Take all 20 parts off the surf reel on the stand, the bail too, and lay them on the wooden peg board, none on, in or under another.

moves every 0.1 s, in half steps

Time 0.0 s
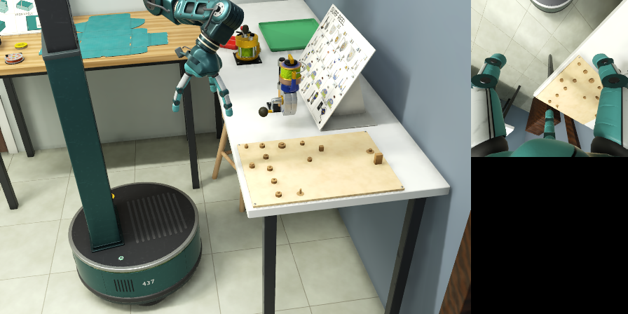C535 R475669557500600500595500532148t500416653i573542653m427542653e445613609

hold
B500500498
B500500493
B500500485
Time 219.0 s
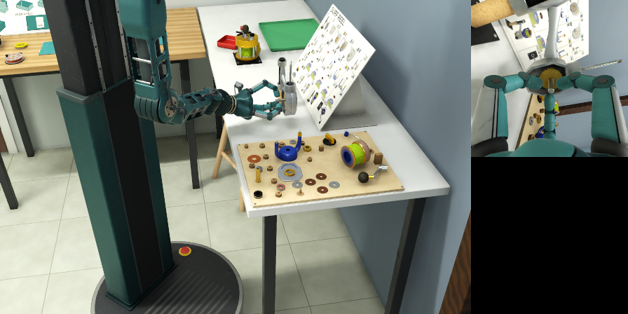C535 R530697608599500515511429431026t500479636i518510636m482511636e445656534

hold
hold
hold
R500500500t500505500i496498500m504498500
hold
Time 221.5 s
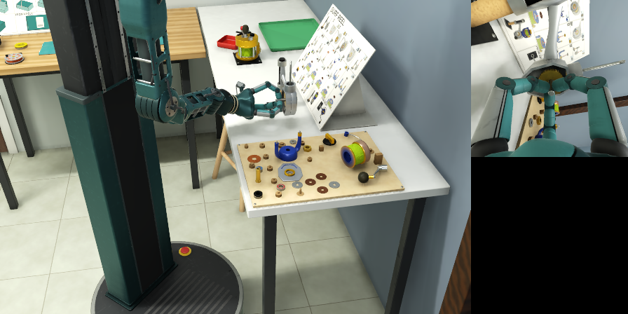C535 R531697608599500514510429431005t500492635i512507636m492505636e446656535

Rt500519482i473485471m525486470
Rt500520481i472484469m526485468
R493500497
R492500498
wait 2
R491500497
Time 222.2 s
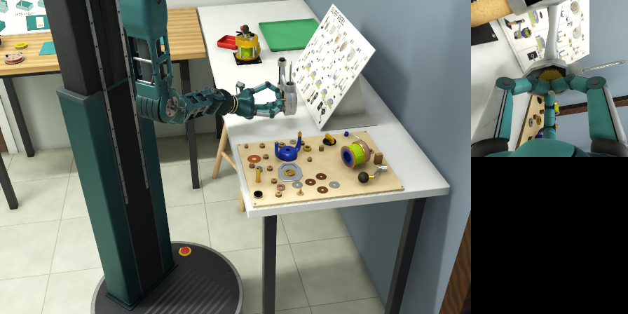C535 R530697608599500514510429431005t500492636i512507636m492505636e446656535

R489500498
hold
Rt500519482i473485471m525486470
R500500500t500516486i477487477m522488476
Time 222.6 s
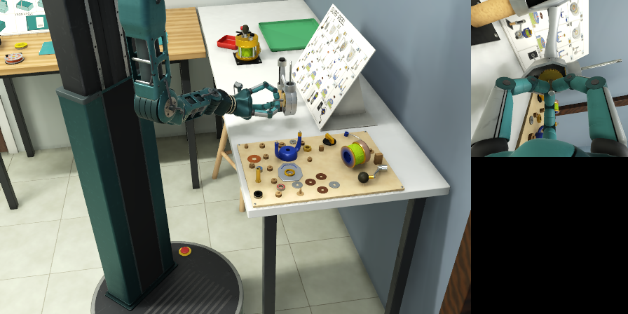C535 R529697607599500515511429431005t500492635i512507636m492505636e445656534

R500500500t500514488i479488480m520489479
Rm520489479
R497500499m520489479
hold
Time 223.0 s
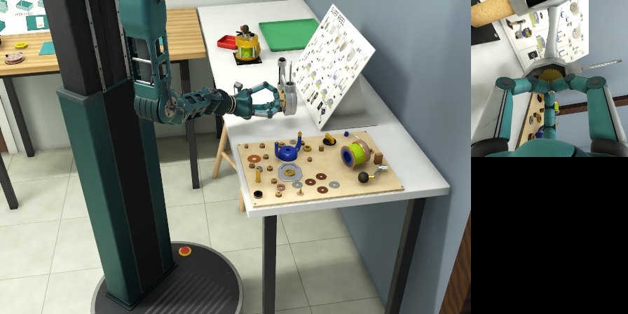C535 R529697607599500515511429431005t500492636i512507636m492505636e445656534

hold
hold
R494500499t500512490i481489483m518490482
R486500497t500510492i483490485m516491484
R479500497t500509493i485491487m515492486
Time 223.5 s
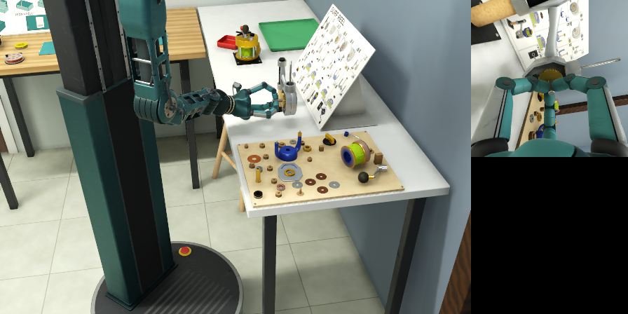C535 R527698607599501515511429431005t500492636i512507636m492505636e445656533

R473498496t500508494i486492488m514493487
R468498493501504504500m513493488
R465496488502510511500t500507495i487493489m513494489
R477492480503516519500i487493490m512494489
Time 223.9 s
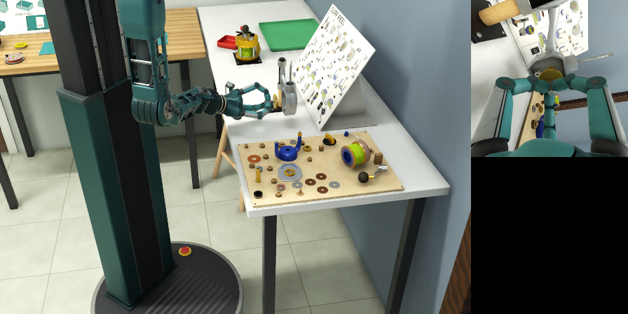C535 R521697605599504511511430430005t500491636i512507636m492505636e444656530

R491490472504522527500m512494489
R509486463504528531500i488493490m512494489
R522478454505532535500i487493489m512494489
R539472444509534538500t500508494i486492488m514493487
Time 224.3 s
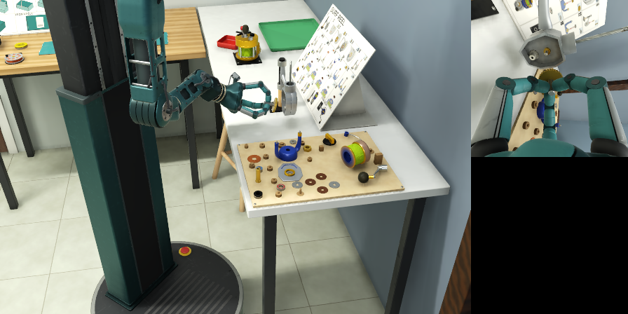C535 R521695597596527492512435425005t500491636i512507636m492505636e443656528

R550470439511534538500t500509494i484491487m515492486
R563470433516536538500t500510493i484491486m516492485
R570476428519536538500m516492485
R573486426520534537500m516492485
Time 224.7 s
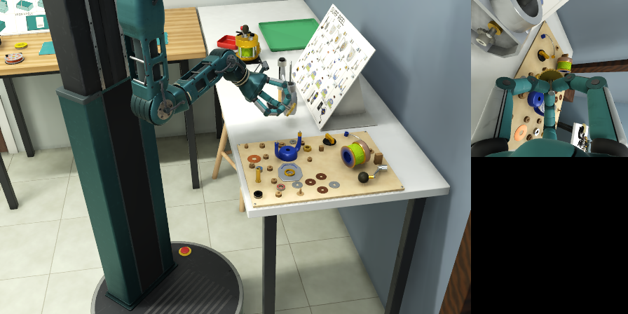C535 R532690584582551476510445417005t500491636i512507636m492505636e444656534

R570496426522532536500m516492485
R561508427521528534500
R552516431519524535500
R542522437519520535500
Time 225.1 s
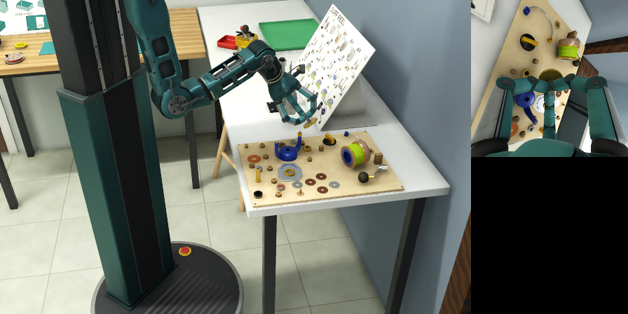C535 R547692566555578470503463407005t500491636i512507636m492505636e456656541

R535526445518516534500
R527530450519514531500
R521530457519512531500
R517528464517510529500
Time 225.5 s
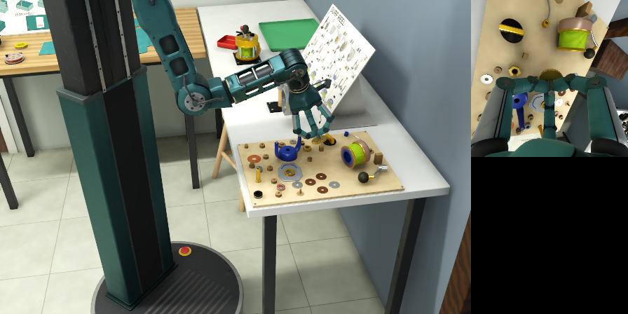C535 R552698555531592478500477403005t500491636i512507636m492505636e470653540

R513526469516508528500
R508524476516506523500
R506522481516504520500
R505520487515504519500
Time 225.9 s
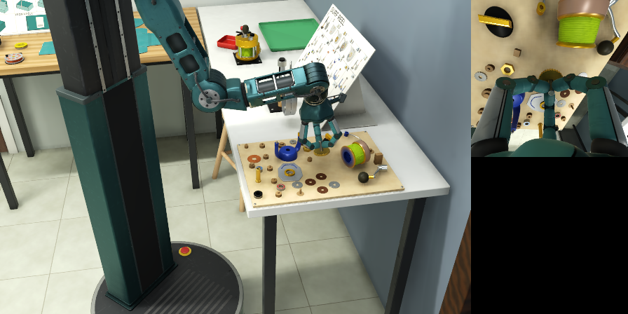C535 R554703551515598488499488401005t500491636i512507636m492505636e480649537

R505520489512504518500
R502522492510502515500
R501524494510502510500
R501526497507502507500
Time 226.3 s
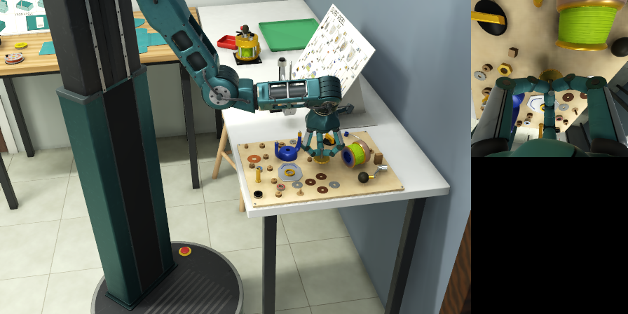C535 R554709549502600498497498400005t500491636i512507636m492505636e487646535

R501524497
R502520499
R500514500t500509494m516492485
R498508501m516492485
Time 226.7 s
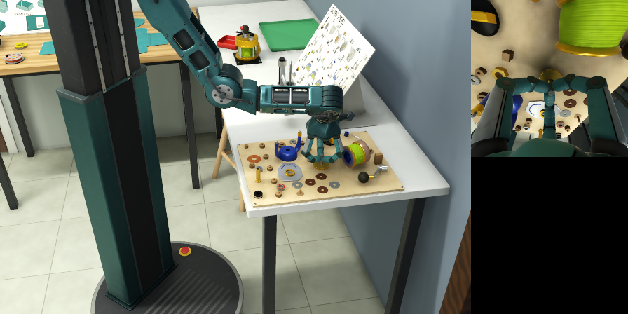C535 R554714548500600499497499400005t500491636i512507636m492505636e489645534

Rm516492485
Rm516492485
Rm516492485
Rt500507496i487493490m513494489
R500498500t500502499i495497497m505498497
R500496500t500499500i501500500m499500500
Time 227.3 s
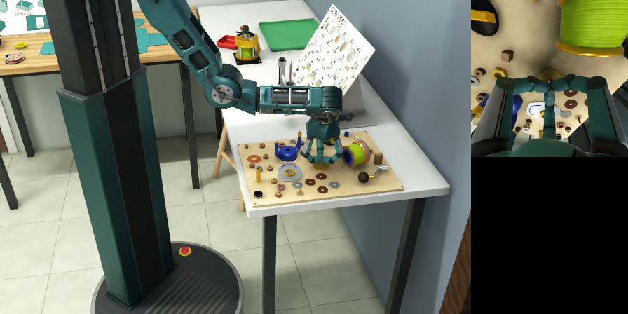C535 R554714548500600499497499400005t500491636i512507636m492505636e488645534

Rt500498500
Ri502501500m498501500
Rt500498499i502501499m498501499
R500498500t500493500i505503500m494503500
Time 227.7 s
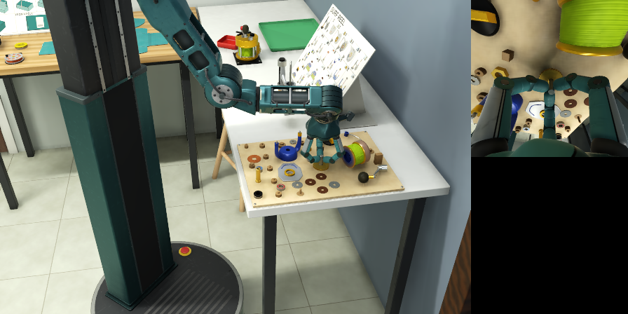C535 R554714548500600499497499400010t500489636i514508637m490506636e488645534

R499488498t500488500i509505500m490506500
R494476499t500484502i512507500m487507501
R492462498t500489501i508504500
R490452500t500494500i503502500
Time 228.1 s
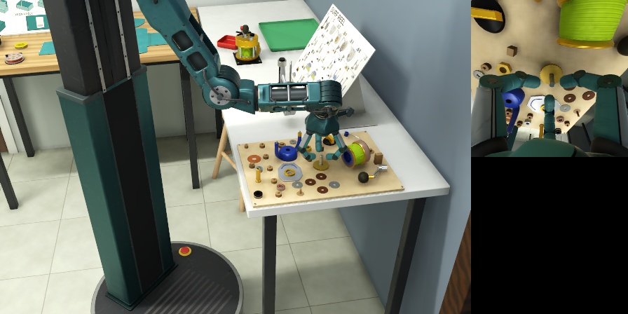C535 R553709548500600499497499400037t500473637i525514636m478513637e487646534

R490446500
R490448500
R494466499
R497488499
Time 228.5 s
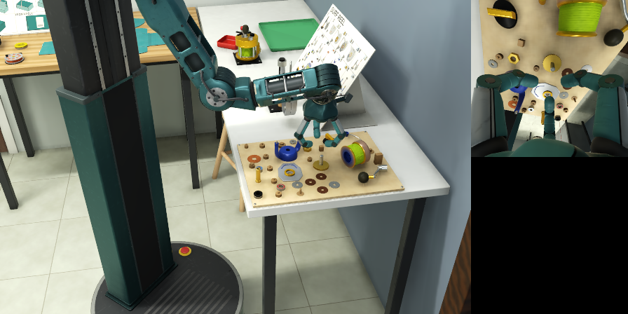C535 R551699548500600499497499400040t500472636i525514636m476514637e485647534

hold
hold
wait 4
Rt500499502i501501502m498501501
Rt500488510i510506510m489506509
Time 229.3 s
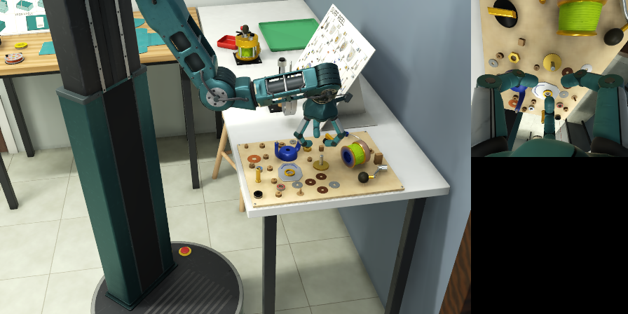C535 R551699548500600499497499400042t500471638i526515638m475514638e485647534

Rt500471516i527516517m472516517
Rt500454514i536521514m463521515
Rt500457505i533519506m467519506
Ri524514499m476514499
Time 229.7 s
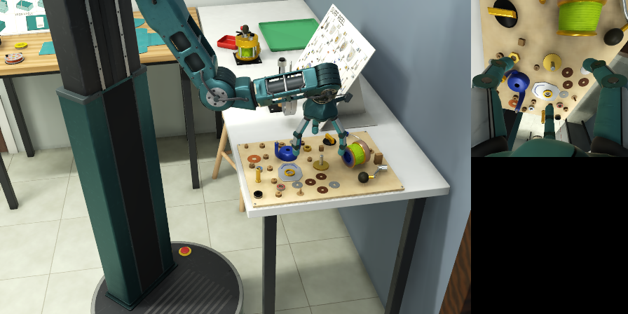C535 R551699548500600499497499400134t500422654i564537654m436537654e485647534

Rt500489498
hold
hold
R497498509498496497500t500506501i497498500m502499500
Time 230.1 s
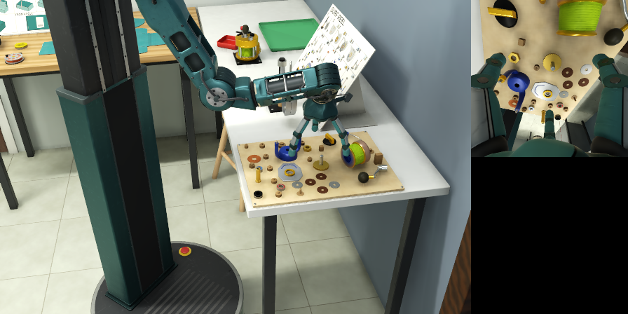C535 R551698548500600499497499400148t500416652i573542652m427542652e485647534

R495494521493492493500t500515500i492495500m508496500
R491492530490486490500t500513500i489494500m510494500
R488492535489484488500t500509500i490494500m510494500
R486492536487482487500t500504500i490494500m509495500
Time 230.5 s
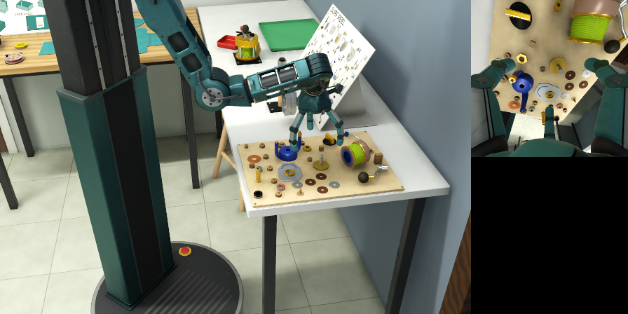C535 R550697554507599493506493400126t500430653i562536653m437536653e481649538

R483494536487482487500t500504500i490494500m510494500
R481496532487482487500t500504500i490494500m510494500
R479496529485480488500t500506500i490494500m510494500
R477496527485480488500t500507500i490494500m510494500
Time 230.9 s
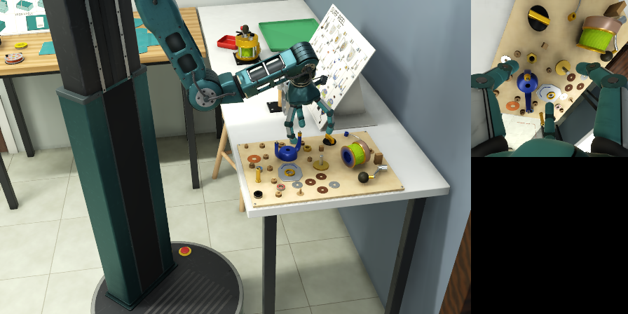C535 R546696561520596483520479404101t500437653i548528653m451529653e475651542

R476500526487480487500t500508500i490494500m510494500
R477500523487480487500t500508500i490494500m510494500
R476502521485480488500t500509500i490494500m510494500
R476502521485480488500t500509500i490494500m510494500
